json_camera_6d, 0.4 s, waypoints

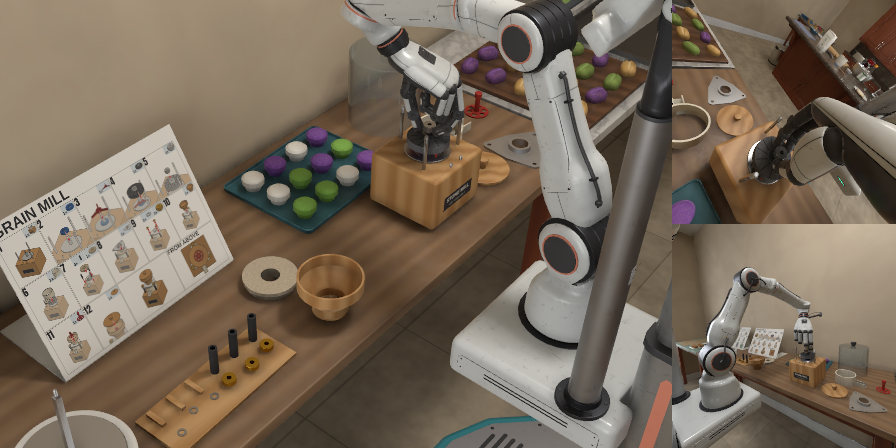R 192 -207 1963, -1 78 63, 98 12 -14, 19, tips 19 45 177, 34 87 178, 9 85 178, -13 58 85, -30 58 77. Base. Camera 1275, 1 -78 -63
{"arm": {"position": [0.192, -0.207, 1.963], "rotation": [0.184, -0.613, 0.768, 0.983, 0.124, -0.137], "gripper": 0.019, "thumb": [0.019, 0.045, 0.177], "index": [0.034, 0.087, 0.178], "middle": [0.009, 0.085, 0.178], "ring": [-0.013, 0.058, 0.085], "little": [-0.030, 0.058, 0.077]}, "base": [0.000, 0.000, 0.000]}

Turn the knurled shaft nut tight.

{"arm": {"position": [0.192, -0.207, 1.963], "rotation": [-0.436, -0.568, 0.698, 0.900, -0.265, 0.347], "gripper": 0.026, "thumb": [0.020, 0.042, 0.177], "index": [0.034, 0.090, 0.178], "middle": [0.009, 0.088, 0.178], "ring": [-0.013, 0.058, 0.086], "little": [-0.029, 0.058, 0.078]}, "base": [0.000, 0.000, 0.000]}
